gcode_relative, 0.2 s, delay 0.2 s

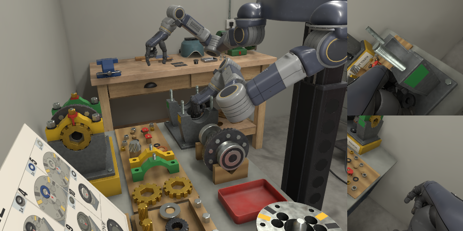R 450 -391 248, 0 0 -100, 100 9 0, 38, tips 15 10 124, 15 83 125, 6 44 74, -10 40 66, -21 39 60. L 328 -157 43, 2 0 -100, -98 21 -2, 15, tips 15 -25 125, 15 -66 126, 7 -44 68, -10 -41 61, -22 -40 55. Base. Camera 720 835 505, -25 -89 -39, -96 29 -5

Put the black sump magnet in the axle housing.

T1 G91 G1 X0.0 Y0.0 Z0.0 A0.0 B0.0 C0.0 S38.1
T2 G91 G1 X-0.1 Y-0.3 Z-7.8 A0.0 B0.0 C0.0 S0.3
